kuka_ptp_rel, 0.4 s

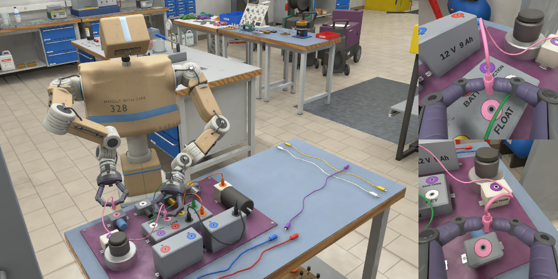R joints 92 5 -124 106 -78 -67 -65, 505 -147 92, 87 -1 -50, -1 -100 0, 7, tips 0 -14 130, 0 10 130. L joints 48 16 -69 76 -1 -29 145, 604 25 72, 78 -46 -41, -51 -86 -1, 6, tips 0 12 129, 0 -10 130. Torso joints 494. Base. Camera 1706 -95 906, -87 23 -44, 28 96 -4

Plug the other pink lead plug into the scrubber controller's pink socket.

R: PTP_REL {A1 0.03, A2 0.02, A3 -0.05, A4 -0.03, A5 0.19, A6 0.03, A7 -0.15}
R: GRIP(0.0)
L: PTP_REL {A1 -0.70, A2 3.18, A3 1.43, A4 7.70, A5 -1.65, A6 -4.48, A7 0.67}
L: GRIP(0.0)
